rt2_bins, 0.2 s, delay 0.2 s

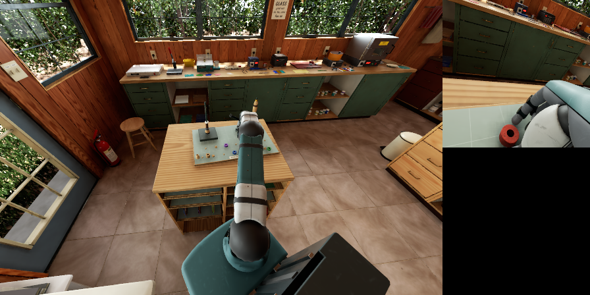R 682 -486 28, 31 15 -94, 43 -90 -1, 24, tips 15 20 125, 16 73 125, 6 44 74. Base. Camera 7 127 723, 58 -39 -71, -56 -83 0

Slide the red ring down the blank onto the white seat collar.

0 128 128 128 128 128 128 212 128 131 128 128 127 128 128 128 128 128 128 128
